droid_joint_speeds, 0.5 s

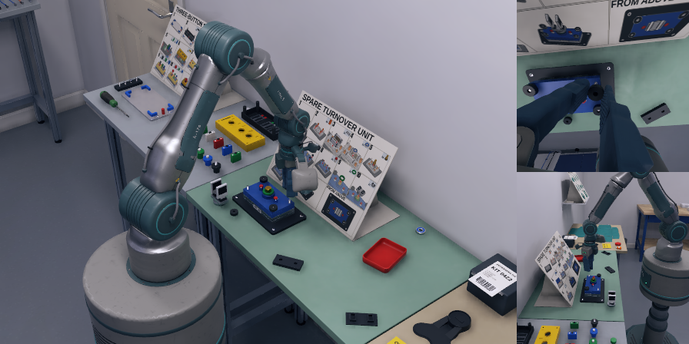R joints 2 32 115 0 32 -148, 516 -16 963, 0 0 -100, -56 -83 0, 23. Torso joints 260. Base. Camera -746 -1081 2218, 59 56 -58, 68 -74 -2

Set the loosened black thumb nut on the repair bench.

[0.13, 0.04, 0.03, -0.01, -0.07, 1.90, 1.00, 0.000, 0.000, 0.000, 0.000]
